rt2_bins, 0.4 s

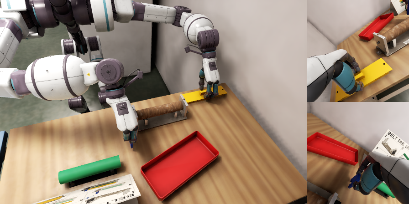R 793 205 93, 0 0 -100, 100 6 0, 12, tips 21 35 153, 24 81 154, 9 55 79. L 594 621 39, 1 0 -100, -100 -5 -1, 38, tips 21 -29 153, 30 -87 154, 6 -87 155. Base. Camera 1180 175 717, -63 19 -75, 25 97 3

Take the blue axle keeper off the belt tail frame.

0 129 128 122 128 128 128 255 128 128 128 128 128 128 128 128 128 128 128 128 128 128 128 173 128 128 128 128 128 128 128 128 128 128 128 128
